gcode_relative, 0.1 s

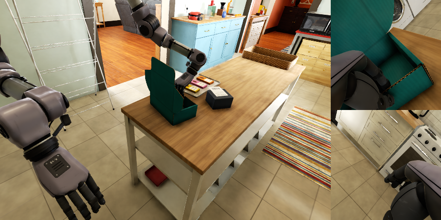R 463 -366 157, 0 0 -100, 100 0 0, 96, tips 15 -12 123, 26 105 124, 5 106 125, -16 106 122, -40 102 103. L 372 354 67, 0 0 -100, 45 89 0, 0, tips 15 -39 124, 21 -53 125, 5 -53 124, -11 -52 122, -29 -50 110. Base. Camera 749 -470 592, -40 71 -58, 85 52 5

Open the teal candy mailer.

T2 G91 G1 X-3.9 Y-0.2 Z0.1 A0.0 B0.0 C3.5 S0.0
